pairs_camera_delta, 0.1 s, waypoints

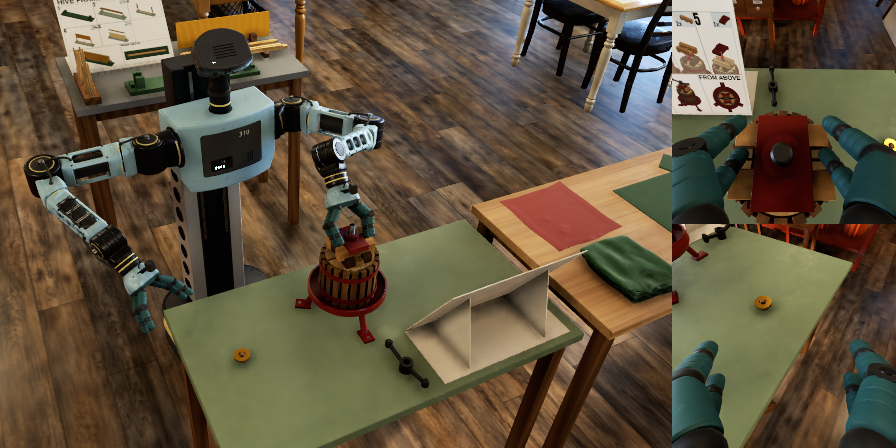R -419 214 1597, 62 77 13, -50 52 -69, 112, tips 19 -70 129, 19 70 129, -19 70 129, -19 -70 129. L 44 32 1622, 28 96 -3, -89 25 -39, 73, tips 19 45 131, 19 -44 131, -19 -45 131, -19 45 131. Base. Camera 2046, 5 -78 -62

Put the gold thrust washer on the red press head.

R: position x=+8 y=+3 z=-1 rotation rx=+0.1 ry=-0.2 rz=-0.2 grip=-1 thumb thumb_x=+0 thumb_y=+10 thumb_z=+2 index index_x=+0 index_y=-9 index_z=+2 middle middle_x=+0 middle_y=-12 middle_z=+2 ring ring_x=+0 ring_y=+10 ring_z=+2 | L: position x=+1 y=-4 z=-4 rotation rx=-0.2 ry=+0.0 rz=+0.0 grip=+3 thumb thumb_x=+0 thumb_y=+2 thumb_z=+0 index index_x=+0 index_y=-2 index_z=+0 middle middle_x=+0 middle_y=-1 middle_z=+0 ring ring_x=+0 ring_y=+2 ring_z=+0 | base forward=+0 left=+0 turn_left=+0.0
